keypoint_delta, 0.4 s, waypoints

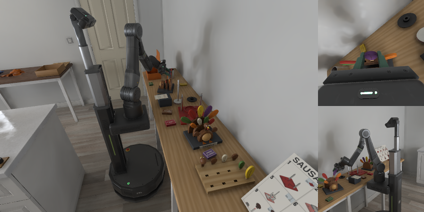R 74 544 1435, 73 65 19, -17 44 -88, 37. Base. Camera 744, -3 53 84, 100 5 0

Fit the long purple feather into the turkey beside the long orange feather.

R500509504494517469507484533 B500500500
